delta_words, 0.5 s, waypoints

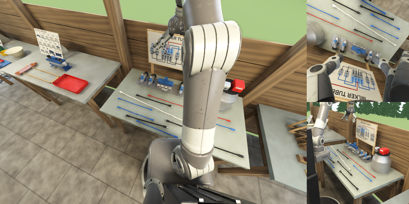R 130 342 612, 0 100 0, -100 0 4, 85, tips 0 -55 176, 30 123 158, 0 53 178, -30 123 158. Base. Head 2 56. Camera 863, 0 83 56, 100 0 0

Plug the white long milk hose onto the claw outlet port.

R left 62 down 35 away 11 ccw 9 tipleft 1 close 43t500522482i500502498m500476482r500502498 B500500500 E500500
